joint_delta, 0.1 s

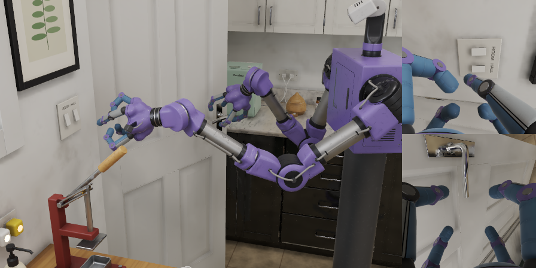R joints 9 12 137 40 -148 -43, 510 -411 1078, 49 -50 -72, 13 86 -50, 99, tips 0 -59 179, 59 0 179, 0 60 179, -59 0 179. L joints 48 1 77 37 -55 -141, 937 190 1243, 95 -27 -17, 31 62 72, 15, tips 0 0 179, 34 0 132, 0 -35 132, -34 0 132. Camera 639 1608 1716, -1 -94 -34, -100 2 -1

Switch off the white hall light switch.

R499503501505500503499t500500500i500500500m500500500r500500500 L568480397497496498501i500500500m500500500r500500500
